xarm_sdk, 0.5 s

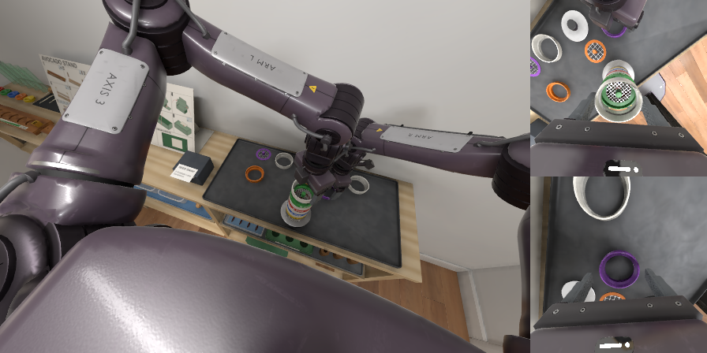R 537 -98 55, 0 0 -100, -91 -42 0, 95. L 402 -2 202, 0 0 -100, -71 -71 0, 80. Base. Camera 122 24 672, 50 19 -84, 35 -94 0
right.set_servo_cartesian([537.5, -97.6, 54.7, -179.8, -0.2, -65.1])
right.set_gripper_position(733)
left.set_servo_cartesian([401.6, -2.3, 201.9, 179.9, 0.1, -45.0])
left.set_gripper_position(616)
base.move(0.0, 0.0, 0.0)

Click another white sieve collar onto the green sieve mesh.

right.set_servo_cartesian([536.8, -98.0, 26.2, -179.8, -0.2, -65.0])
left.set_servo_cartesian([401.3, -0.7, 176.5, 179.9, 0.1, -45.0])
left.set_gripper_position(547)
